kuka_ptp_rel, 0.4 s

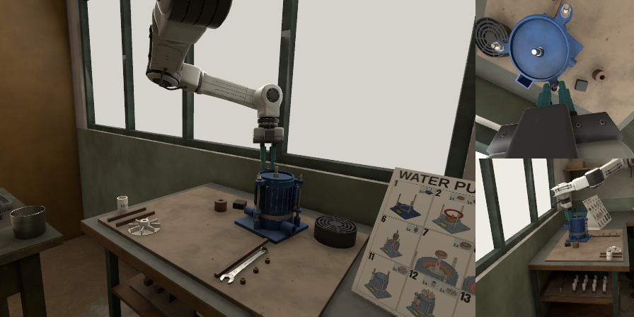R joints -83 78 105 98 -85 -78 108, 692 192 187, -6 -15 -99, -83 56 -3, 18. Torso joints 567. Base. Camera 114 -444 378, 57 80 -20, 82 -58 4

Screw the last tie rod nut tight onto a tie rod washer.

PTP_REL {A1 -0.41, A2 -1.29, A3 -1.37, A4 -0.03, A5 0.74, A6 -1.43, A7 -43.71}
